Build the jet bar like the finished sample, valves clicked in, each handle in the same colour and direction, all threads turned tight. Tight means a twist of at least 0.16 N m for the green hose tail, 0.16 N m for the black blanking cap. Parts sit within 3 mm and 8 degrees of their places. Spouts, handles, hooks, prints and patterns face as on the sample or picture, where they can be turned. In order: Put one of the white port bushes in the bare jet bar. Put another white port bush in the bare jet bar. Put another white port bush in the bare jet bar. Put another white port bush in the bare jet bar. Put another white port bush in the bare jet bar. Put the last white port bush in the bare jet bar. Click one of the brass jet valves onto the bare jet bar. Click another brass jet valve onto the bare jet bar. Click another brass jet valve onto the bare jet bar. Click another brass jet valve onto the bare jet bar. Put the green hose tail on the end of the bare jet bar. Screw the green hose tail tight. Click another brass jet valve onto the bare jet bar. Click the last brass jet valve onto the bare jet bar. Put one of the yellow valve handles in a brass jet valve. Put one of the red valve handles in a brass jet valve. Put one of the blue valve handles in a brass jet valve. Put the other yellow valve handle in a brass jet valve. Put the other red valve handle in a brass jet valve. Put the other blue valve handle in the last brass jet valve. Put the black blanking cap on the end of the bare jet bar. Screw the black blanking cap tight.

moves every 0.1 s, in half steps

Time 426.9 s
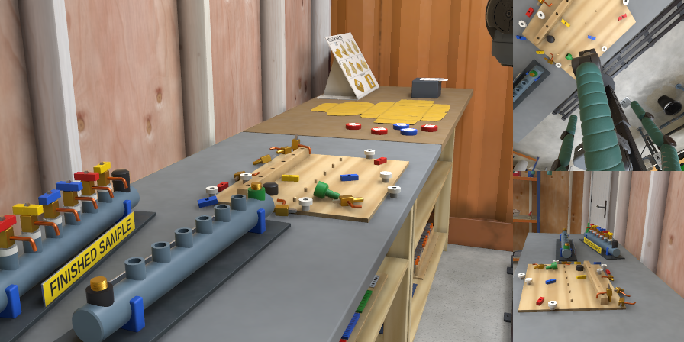C517 R560503554500600500540500592128e593442508

hold
B500505500
B500518500
B500533500
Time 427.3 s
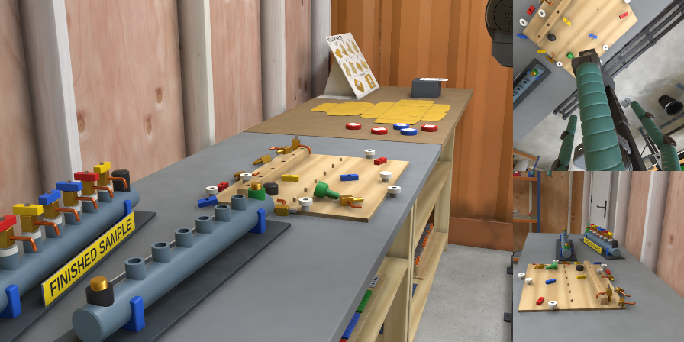C517 R558503551500600499540501592128e592442505

B500542500
B500541500
B500530500
B500513500
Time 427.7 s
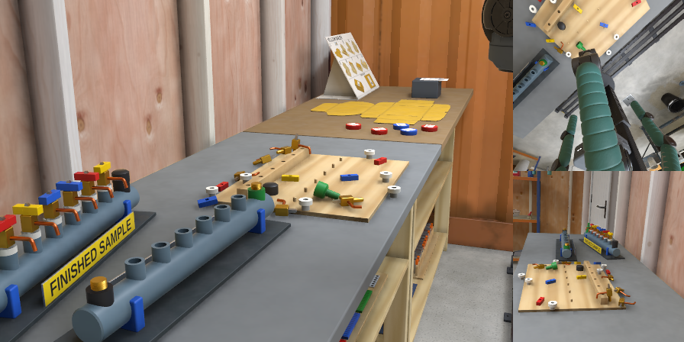C517 R551503534500600501539499592128e585442489

hold
hold
hold
hold
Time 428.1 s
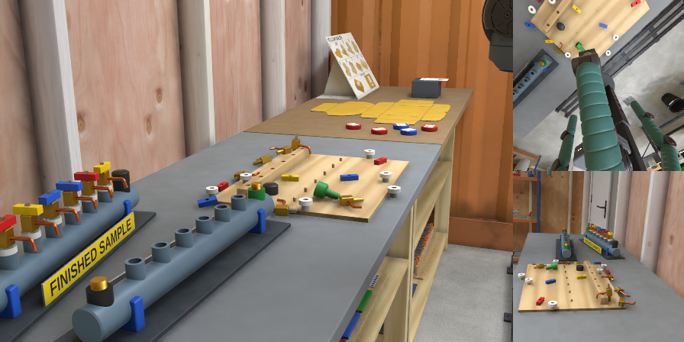C517 R552503536500600500540500592128e585442489

hold
hold
hold
R500504500
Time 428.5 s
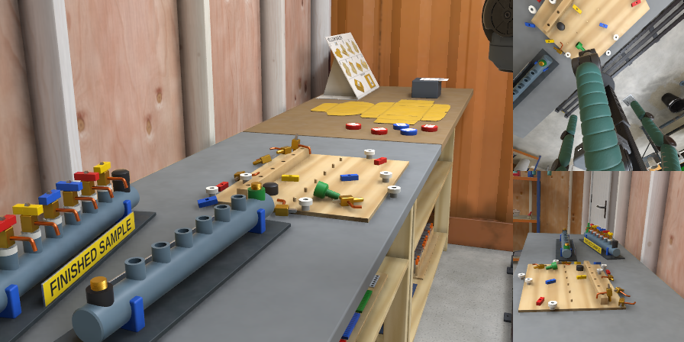C517 R552503536500600500540500592128e585442489

R499516498e500516500
R500530500e500534500
R500544500e500542500
R500554500e501540497
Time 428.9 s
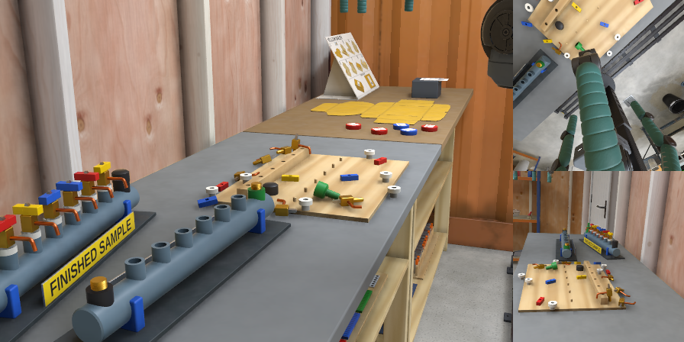C517 R552511536500600500539500592128e585448489

R500550500e501540497
R500542500e500540500
R500538500e500540500
R500536500e500540500
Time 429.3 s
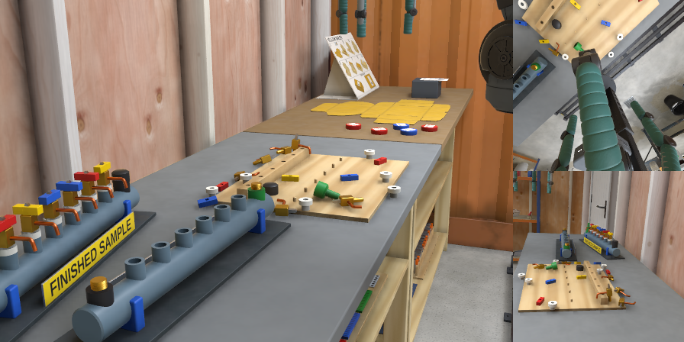C517 R552521536500600500540500592128e585457489

R500534500e500540500
R500528500e499540503
R500514500e499526503
hold
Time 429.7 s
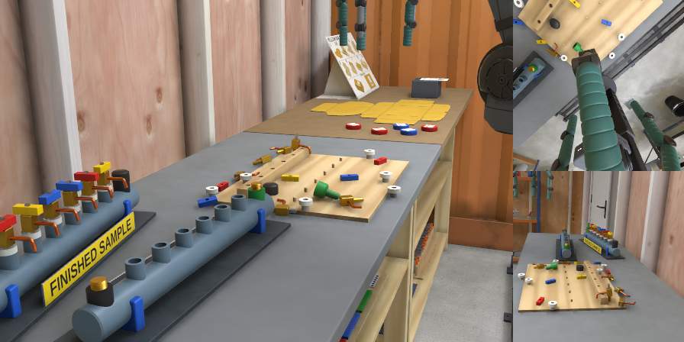C517 R552525536500600500540500592128e585464489

hold
hold
hold
R482512495500500500460
R464530490500500500460
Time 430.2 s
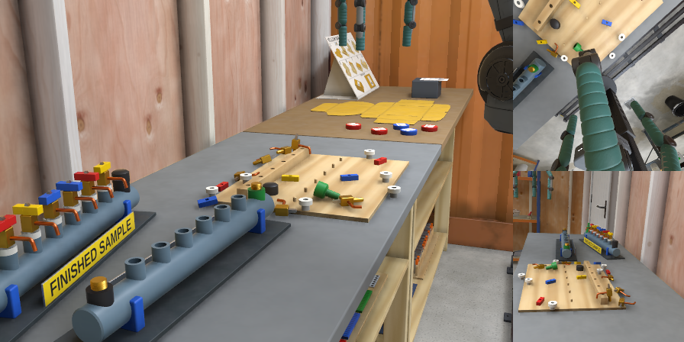C517 R550526536500600500540500592127e585464489

R452558486500500500460
R447582485500500500460
R450592486500500500460
R452594486501500502460
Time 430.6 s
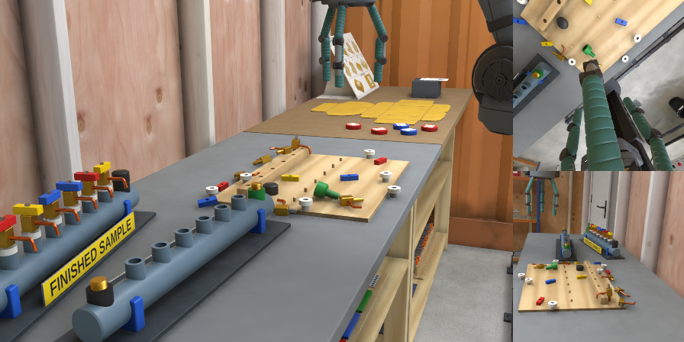C517 R540542533501600500539500592097e578466489

R452594486501500502460
R452594486501500502460
R454596487501502502465
R457596488
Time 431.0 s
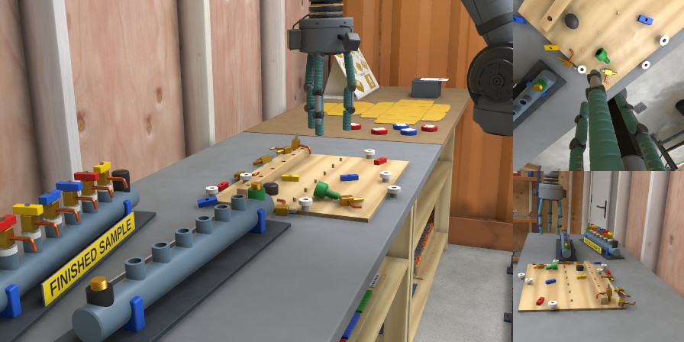C517 R529564529501600499540500592061e569469492

R459596490503500501500
R461594489
R470574492
R480548496
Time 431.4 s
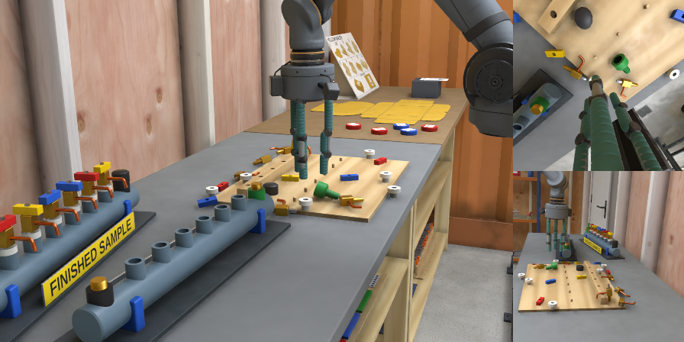C517 R521583527501600500540500592044e558476496

R491524499
R497510499
R500502500
hold
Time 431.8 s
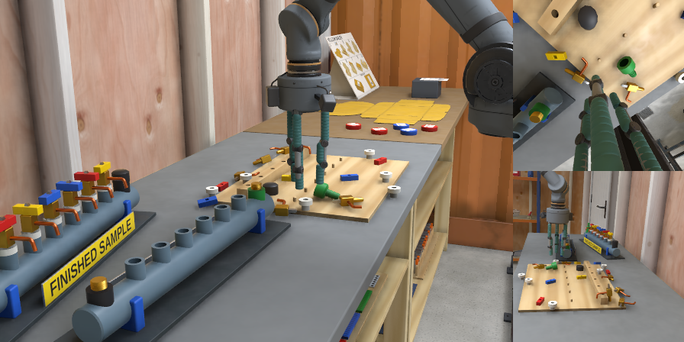C517 R520586527501600500540500592044e556477497

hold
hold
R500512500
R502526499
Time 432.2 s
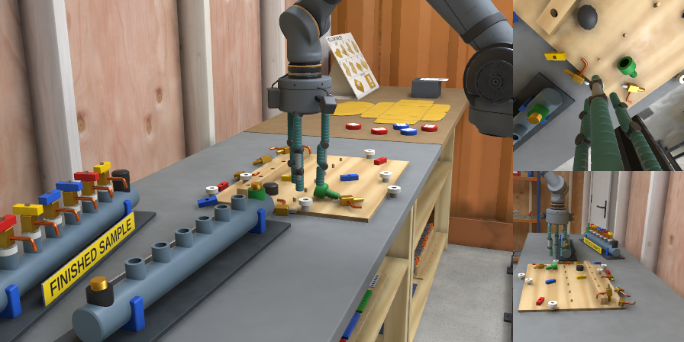C517 R520588527500600500540500592044e556477497

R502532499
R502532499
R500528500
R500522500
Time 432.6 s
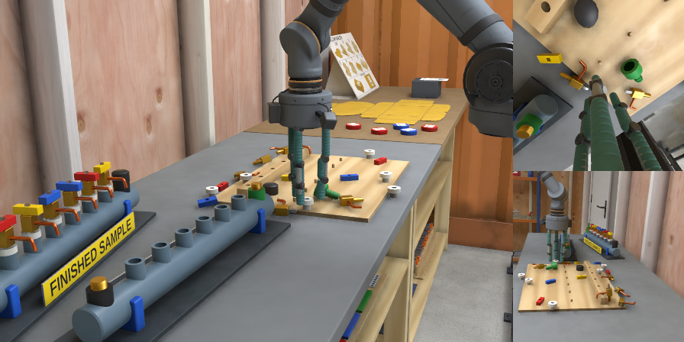C517 R520595527500600500540500592044e553480499

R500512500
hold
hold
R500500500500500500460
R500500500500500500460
